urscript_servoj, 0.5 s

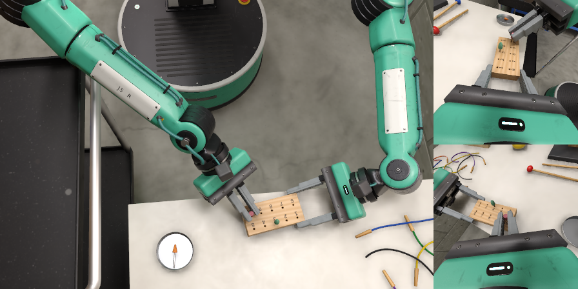R joints 99 7 -118 64 71 -21 -133, 842 84 51, 67 47 -58, 58 -81 1, 9. L joints 77 24 -75 33 137 -73 94, 836 188 22, 14 -87 -48, -99 -16 0, 60. Torso joints 461. Camera 991 1 912, -32 3 -95, 9 100 1
servoj([1.7279, 0.1144, -2.0647, 1.1185, 1.2407, -0.3648, -2.3220]) # right
rq_move(233) # right
servoj([1.3451, 0.4228, -1.3077, 0.5706, 2.3913, -1.2719, 1.6326]) # left
rq_move(116) # left
set_torso([0.461])

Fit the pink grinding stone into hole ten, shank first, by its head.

servoj([1.7303, 0.1091, -2.0674, 1.1138, 1.2564, -0.3725, -2.3378]) # right
rq_move(212) # right
servoj([1.3446, 0.4210, -1.3051, 0.5667, 2.3944, -1.2745, 1.6314]) # left
rq_move(140) # left
